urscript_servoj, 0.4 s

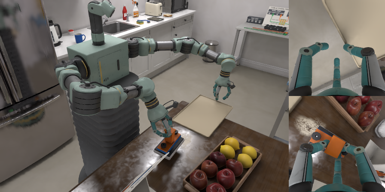R joints 102 25 -107 120 -145 87 -21, 524 -55 127, 52 8 -85, 14 -99 -1, 18, tips 0 -29 147, 6 9 142, -7 9 142. L joints 85 61 -99 58 -105 93 -122, 516 539 24, 0 -13 -99, 1 -99 13, 47, tips 0 28 146, 29 -17 146, -29 -17 146. Torso joints 430. Base. Camera 910 -665 798, -55 63 -55, 76 65 -1
servoj([1.7863, 0.4341, -1.8758, 2.0885, -2.5249, 1.5139, -0.3684]) # right
rq_move(223) # right
set_thumb([0.000, -0.029, 0.147]) # right
set_index([0.006, 0.009, 0.142]) # right
set_middle([-0.007, 0.009, 0.142]) # right
servoj([1.4851, 1.0688, -1.7253, 1.0154, -1.8397, 1.6219, -2.1342]) # left
rq_move(171) # left
set_thumb([0.000, 0.028, 0.146]) # left
set_index([0.029, -0.017, 0.146]) # left
set_middle([-0.029, -0.017, 0.146]) # left
set_torso([0.430])
set_base([0.000, 0.000, 0.0000])

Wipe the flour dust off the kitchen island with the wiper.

servoj([1.7280, 0.3357, -1.8931, 2.0296, -2.5683, 1.5719, -0.2640]) # right
rq_move(250) # right
set_thumb([0.000, 0.005, 0.128]) # right
set_index([0.005, -0.014, 0.134]) # right
set_middle([-0.006, -0.013, 0.135]) # right
servoj([1.4863, 1.0790, -1.7186, 1.1294, -1.8627, 1.6035, -2.0211]) # left
rq_move(166) # left
set_thumb([0.000, 0.033, 0.146]) # left
set_index([0.028, -0.017, 0.147]) # left
set_middle([-0.029, -0.016, 0.146]) # left
set_base([0.000, 0.000, -0.0004])
